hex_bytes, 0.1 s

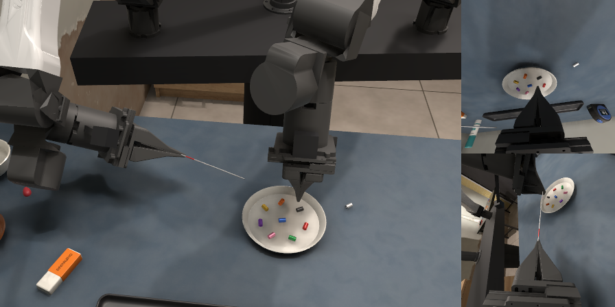R -74 451 462, 85 49 19, -29 74 -61, 0. L 100 484 417, -3 90 -43, 99 -4 -16, 0. Camera 525, 0 70 72, 100 -1 0

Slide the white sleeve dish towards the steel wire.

7D98217D17F4807842FFF7E27EB7EE8137EC7E2FE0
